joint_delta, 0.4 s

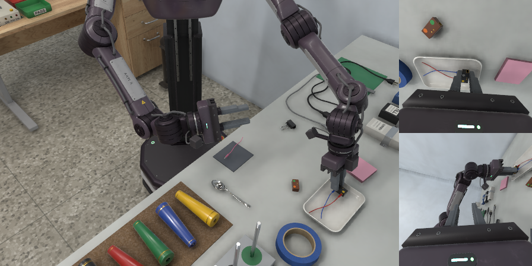R joints 70 9 -119 47 54 47 -2, 573 141 224, -7 99 12, 30 14 -95, 30. L joints 58 24 -20 26 -49 -58 77, 689 408 41, 21 13 -97, -59 81 -2, 17. Torso joints 763. Camera 1262 -36 850, -71 6 -70, 8 100 0

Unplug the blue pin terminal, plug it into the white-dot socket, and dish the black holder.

L500492488478532516476513
